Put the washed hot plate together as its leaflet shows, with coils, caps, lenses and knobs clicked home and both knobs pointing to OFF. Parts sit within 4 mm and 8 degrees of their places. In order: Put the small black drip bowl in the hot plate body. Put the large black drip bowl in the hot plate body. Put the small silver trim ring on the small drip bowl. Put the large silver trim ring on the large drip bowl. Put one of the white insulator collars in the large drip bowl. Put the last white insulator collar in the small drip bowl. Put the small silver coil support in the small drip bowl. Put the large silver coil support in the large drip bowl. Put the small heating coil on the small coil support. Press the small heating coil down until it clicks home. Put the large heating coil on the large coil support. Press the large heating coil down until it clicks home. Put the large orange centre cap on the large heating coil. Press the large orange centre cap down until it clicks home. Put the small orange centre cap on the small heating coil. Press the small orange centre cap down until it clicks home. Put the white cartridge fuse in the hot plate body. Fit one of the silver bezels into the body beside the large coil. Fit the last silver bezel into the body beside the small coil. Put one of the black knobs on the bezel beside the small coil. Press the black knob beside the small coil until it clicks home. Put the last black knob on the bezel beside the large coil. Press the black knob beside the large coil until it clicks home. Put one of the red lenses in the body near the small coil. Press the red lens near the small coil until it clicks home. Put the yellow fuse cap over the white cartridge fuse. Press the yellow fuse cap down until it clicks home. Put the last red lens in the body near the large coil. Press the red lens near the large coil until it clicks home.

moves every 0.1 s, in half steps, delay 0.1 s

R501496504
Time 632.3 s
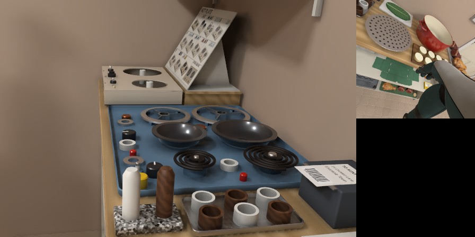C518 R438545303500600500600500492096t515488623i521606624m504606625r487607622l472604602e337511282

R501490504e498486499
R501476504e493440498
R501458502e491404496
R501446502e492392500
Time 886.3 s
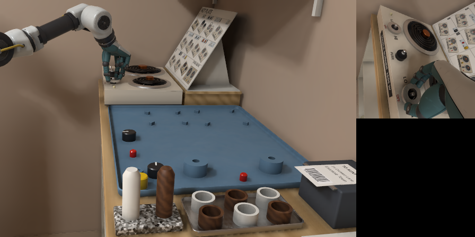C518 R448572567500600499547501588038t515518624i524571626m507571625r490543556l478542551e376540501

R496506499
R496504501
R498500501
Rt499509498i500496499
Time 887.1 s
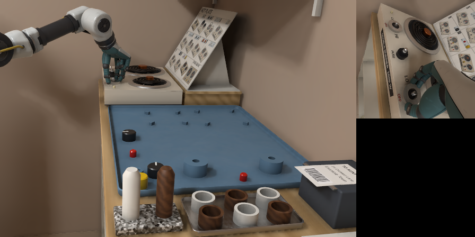C518 R448573567500600499547501588038t514518624i524571625m507571625r490543556l478542551e376541501

R496498499
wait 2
Rt501504500i500498500m500498500
Rt501500500i500499500m500499500
Rt500498500i500502500m500502500
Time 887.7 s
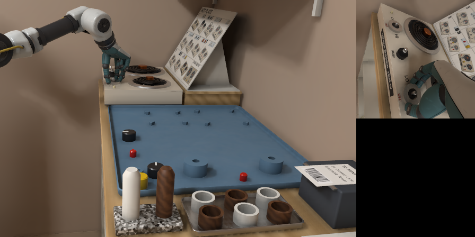C518 R448573567500600499547501588039t515518624i524571625m507571625r490543556l478542551e375541501

Rt500496500i500505500m500504500
Rt500495500i500508500m500508500r500499502l500499502
Rt500496500i500509500m500509500r500498506l500498504
Rt501500500i499507500m500508500r500499504l500499503
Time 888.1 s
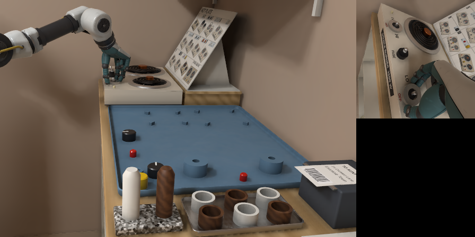C518 R448573567500600499547501588050t514513624i524578625m507578625r490542558l478540553e375541501

Ri499505500r500497504l501498503
Rr500499504l501498503
R498496501t500501500r500499505
R498486501r500500502
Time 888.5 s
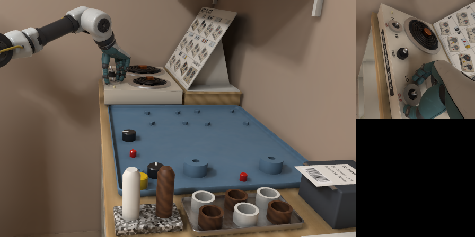C518 R448573567500600499547501588053t515514624i523582625m507582625r490540564l479538557e375541501

R498470499i500499500m499500500r500500502l500500501
R499456490i500497500m500498500
R503450472m500497500
R512458445500498500500l501501501
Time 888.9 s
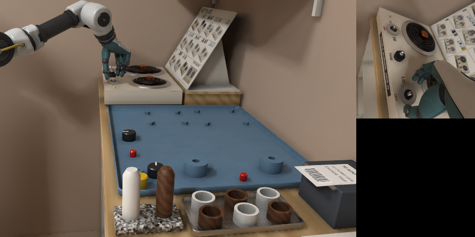C518 R449567565500600499547501588051t515514624i523580625m506581625r490540566l478538558e376540500

R520474414500494500500
R525492396500494500500
R525502389500494500500
R525504389500494500500
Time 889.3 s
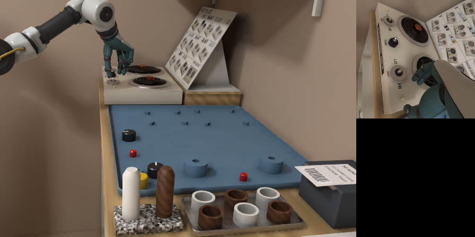C518 R454564546500600499544501590050t515514624i523580625m506580625r490540566l479539559e382546486

R525506389500494500500
R524508392500494500500
R523510390500494500500
R525508389500494500500
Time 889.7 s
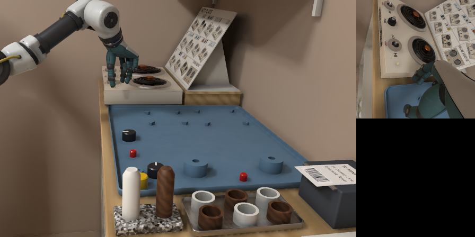C518 R460566524501600499540501592050t515514624i523580625m506580625r490540566l479539559e389548463

R525508389501494502500
R525508389501494502500
R525508389500494500500
R526508391500494500500
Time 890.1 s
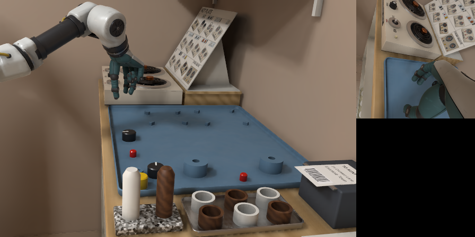C518 R466569501500600499536501593050t515514624i523580625m506580625r490540566l479539559e394542438

R526510391500494500500
R524516394502496499500
R521522403502496499500
R517528425500496500500
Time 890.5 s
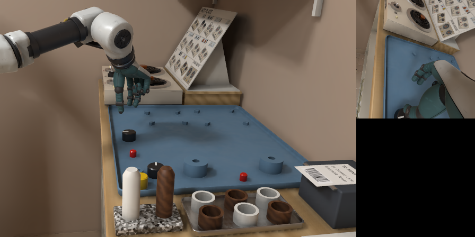C518 R471572480500600500533500594050t515514624i523580625m506580625r490540566l479539559e396531419

R509532456
R503526482500498500500
R499512496
hold
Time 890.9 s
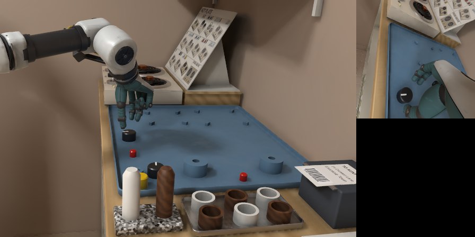C518 R473578474500600500531500595050t515514624i523580625m506580625r490540566l479539559e395530417

hold
hold
R498510501
R499520502
R497526503
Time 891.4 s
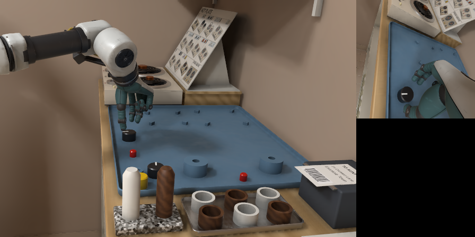C518 R473580474500600500531500595050t515514624i523580625m506580625r490540566l479539559e395531418

R499522502t500504500i500495500m500495500
R498520501
R498514501t500504500i500495500m500495500
R498508501t500504500i500495500m500495500
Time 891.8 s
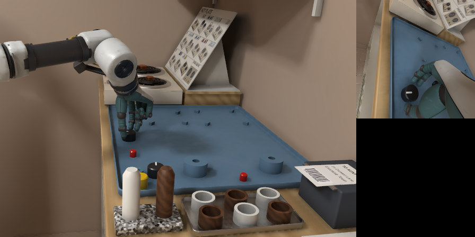C518 R473585474500600500531500595042t515518624i523575625m506575625r490540566l479539559e394533420

R498504501i500495500m500495500
Rt500504500i500495500m500495500
R496498501t500504500i500495500m500495500
Rt500504500i500495500m500495500
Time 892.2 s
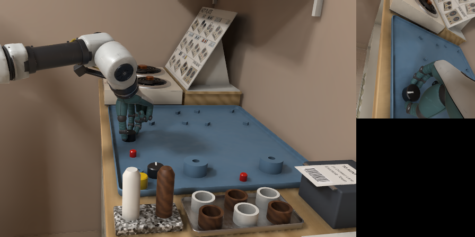C518 R473586474500600500531500595032t515522624i523569625m506569625r490540566l479539559e394534420

Rt500499500i500498500m500495500
Rt500505499m500499499
Rt501511498i500497499m500498499r500500497l500501498
Rt501517497i499495499m500496498l500500497
Rt501514497i499494498m500494498r500500497l501500497
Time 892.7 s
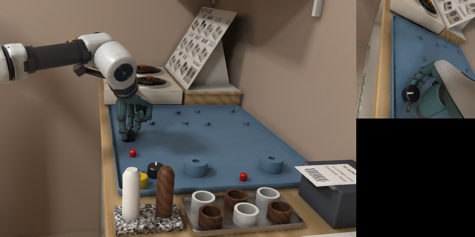C518 R473586474500600500531500595030t515523624i524568625m506568625r490540565l479539558e394534420

Rt501514497i499492498m500492498r500500497l501501498
Rr500500497l501501498
Rr500500497l500500498
Rr500500497l500500498
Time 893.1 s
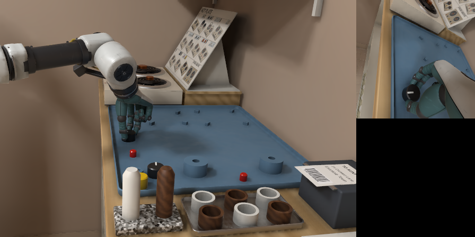C518 R473586474500600500531500595029t516524624i524568625m507567625r490540561l479540554e394534420

R499488502
R497474505r500501497l500501498
R493458519
R486450541
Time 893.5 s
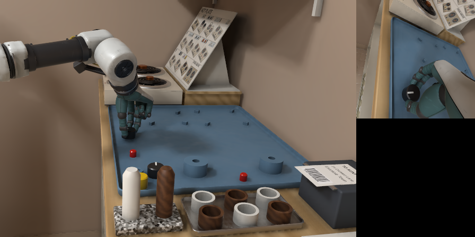C518 R473582476500600500531500595029t516524624i524568625m507567626r490541558l479541552e394533419

R482450569
R476456592r500501499l500501499
R473466603
R471470606
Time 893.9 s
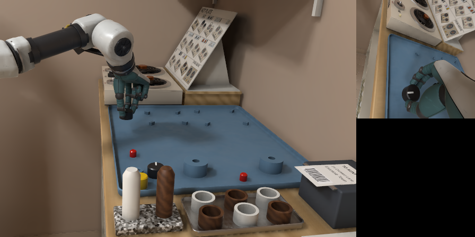C518 R468573494500600500531500595029t516524624i524568625m507567626r490542557l478542551e395538429

R470472608r499501499
R469474606
R470474608
R472474607
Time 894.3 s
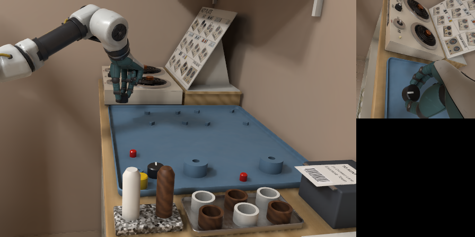C518 R463569513500600500531500595029t516524624i524568625m507567626r490542556l478542551e393545451

R470474608500502500500
R469474606
R469476606
R469474606499500498500
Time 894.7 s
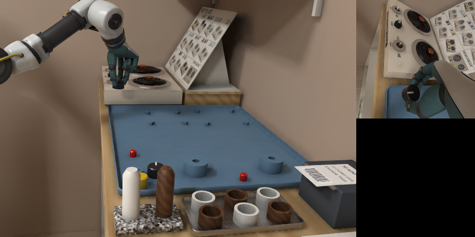C518 R457565534500600500532500595029t516524624i524568625m507567626r489542556l478542551e388546474

R469474606
R469476606
R471482604
R473490597
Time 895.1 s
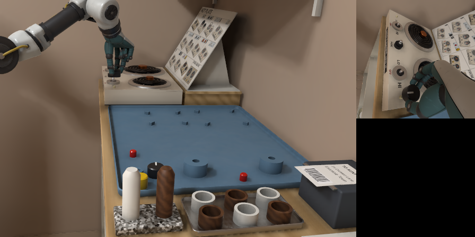C518 R451561556500600500532500595029t516524624i524568625m507567626r489542556l478542551e383541493

R477502575
R486516545
R491520521
R497510505
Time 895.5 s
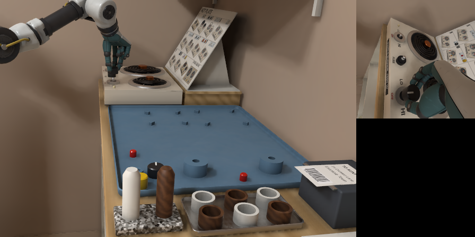C518 R448564567500600500532500595029t516524624i524568625m507567626r489542556l478542551e380538501

R496502501
hold
hold
hold
hold
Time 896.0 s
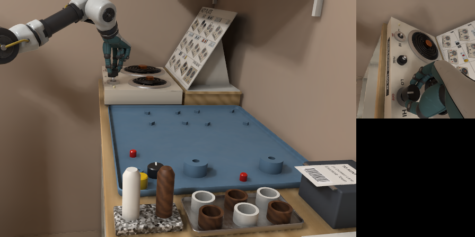C518 R448564567500600500532500595029t516524624i524568625m507567626r489542556l478542551e380538501

R498502499501502498500
R498508499501502496500
R496510499
R496508501
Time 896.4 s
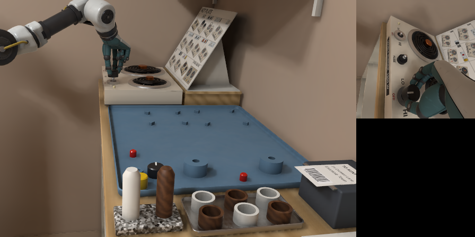C518 R448566567502600500533499594029t516524624i524568625m507567626r489542556l478542551e378539500

R498506501499500498500
R498506501
R498506499
R498506499
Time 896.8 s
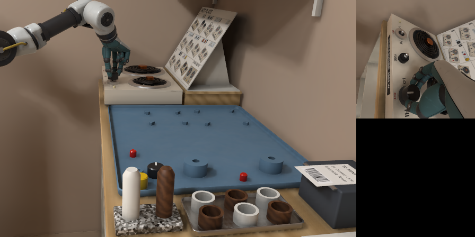C518 R448568567503600500533499594029t516524624i524568625m507567626r489542556l478542551e378540500

hold
hold
R496498501
hold
hold
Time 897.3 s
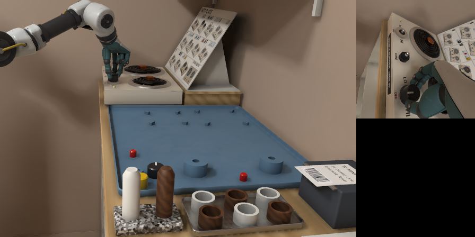C518 R448569567503600500533499594029t516524624i524568625m507567626r489542556l478542551e378540500

Rm499492497r500501500
Rt501511498i499494499m499494498
Rt500504499i500498499m500498499r500500499
Rt500499500i500501500m501501500r500499500
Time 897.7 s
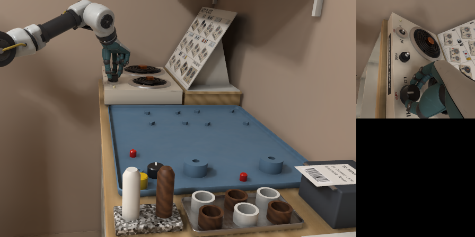C518 R448569567503600500533499594029t516523624i524568625m506567625r490543556l478542551e378540500

Rt500497500i500503500m501503500
Rt500495500i500505500m500505500
Rt500493500i500508500m500509500r500499504l500498504
Rt500496500i500506500m500507500l500499503
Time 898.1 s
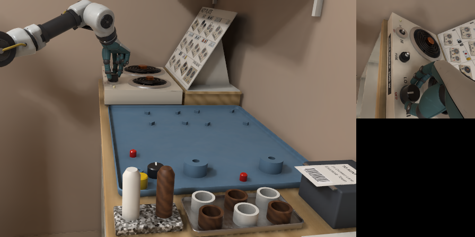C518 R448569567503600500533499594040t515518624i524573625m507573626r490542557l478541552e378540500

Rt500499500i500503500m500503500r500499507l501498506
Rl501499504
R498494499r500499504l500500503
Rr500500502l500500502
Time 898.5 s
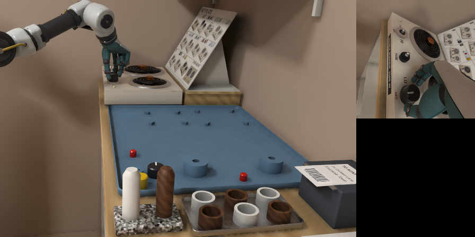C518 R448569567503600500533499594044t515517624i524576625m507576626r490540564l478539557e378540500

R498488501r500500502
R498482501
R495474497l501500501
R493472491501500502500
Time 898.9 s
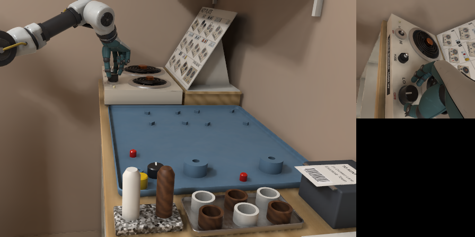C518 R448566566503600500533499594044t515517624i524576625m507576626r490540566l478539559e378539500

R489478476499500504500
R486488464
R485500467501500502500
R488506478501500502500
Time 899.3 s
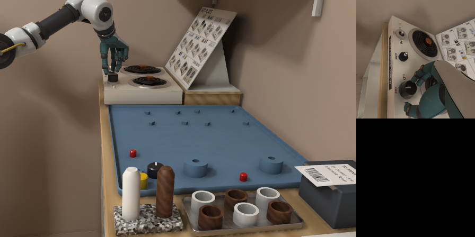C518 R446564561501600500533499594044t515517624i524576625m507576626r490540566l479539559e378542497

R493508491
R498508499
R498506501
hold
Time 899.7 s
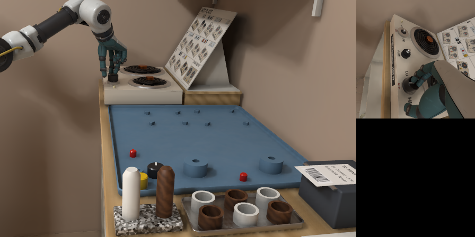C518 R446566560500600501533499594044t515517624i524576625m507575625r490540566l479539559e377543496

hold
R496514499m500501500
R496524499
R496534499m499502501
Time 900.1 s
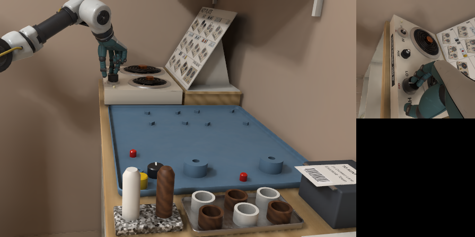C518 R446566560501600502533498594043t515517624i524575625m507575624r490540566l479539559e377544495

R497544497
R497548497i500502501m500503502
R497552497m500504502
Ri500504502m500505502
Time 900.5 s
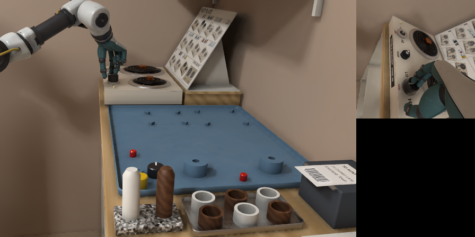C518 R446566560503600505533494594042t515517624i523574624m506573624r490540566l479539559e377544494

R497548497m500506503
R496536495i500505502m500507503
R496522495i500506502m500508503
R497510497
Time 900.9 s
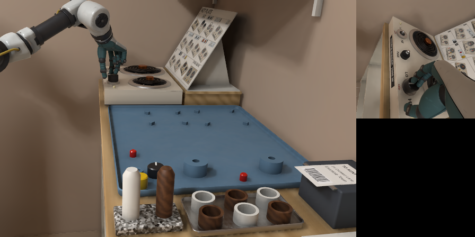C518 R446566560502600504533495594043t515517624i524575625m506575625r490540566l479539559e377544494

R498502499i500505502
R496500501m500506502
hold
Ri500503500
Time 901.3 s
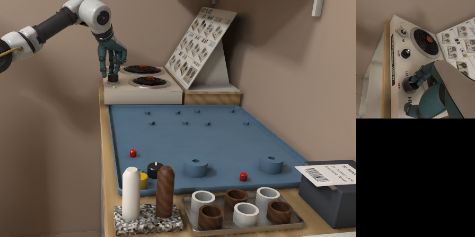C518 R446566559501600501533499594046t515517624i524577627m506578626r490540566l479539559e377544495

hold
Ri500503499m500503500
R496500501i501501499m500502500
R496492501
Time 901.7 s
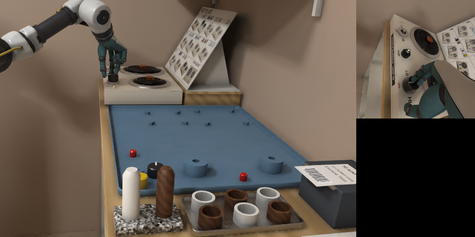C518 R446566559500600501533499594047t515517624i524579626m506579626r490540566l479539559e377544495

R499480496498502501500t500497500i500502499m500505500
R501466487500506500500i499501500m500503500
R509462464500516500500i499500500m500499499
R519472434500526500500i500499500
